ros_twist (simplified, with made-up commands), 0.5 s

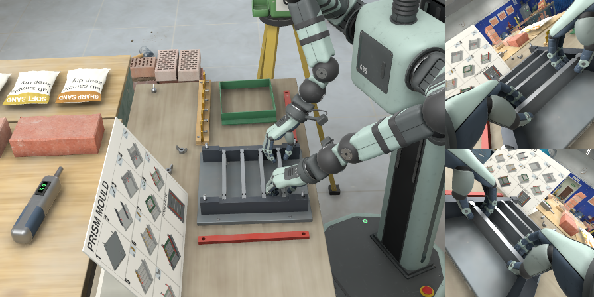R 416 20 50, 9 24 -97, 98 -19 4, 21, tips 12 24 104, 17 58 105, 3 56 105, -11 55 102. L 465 131 46, -8 -29 -95, -88 47 -8, 20, tips 12 -23 105, 17 -56 105, 3 -55 105, -10 -60 101. Base. Camera 997 1094 1065, -28 -73 -63, -92 40 -5

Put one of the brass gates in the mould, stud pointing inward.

right_twist: {linear: {x: 0.000, y: 0.000, z: 0.044}, angular: {x: 0.00, y: 0.00, z: 0.00}}
right_gripper: {position: 0.022}
right_thumb: {thumb_x: 0.000, thumb_y: 0.000, thumb_z: 0.000}
right_index: {index_x: 0.000, index_y: -0.003, index_z: 0.000}
right_middle: {middle_x: 0.002, middle_y: -0.003, middle_z: 0.000}
right_ring: {ring_x: 0.002, ring_y: 0.001, ring_z: -0.001}
left_twist: {linear: {x: -0.001, y: 0.000, z: 0.045}, angular: {x: 0.00, y: 0.00, z: 0.00}}
left_gripper: {position: 0.021}
left_thumb: {thumb_x: 0.000, thumb_y: 0.000, thumb_z: 0.000}
left_index: {index_x: 0.000, index_y: 0.000, index_z: 0.000}
left_middle: {middle_x: 0.000, middle_y: 0.000, middle_z: 0.000}
left_ring: {ring_x: 0.000, ring_y: 0.012, ring_z: 0.002}
cmd_vel: {linear: {x: 0.000, y: 0.000}, angular: {z: 0.000}}
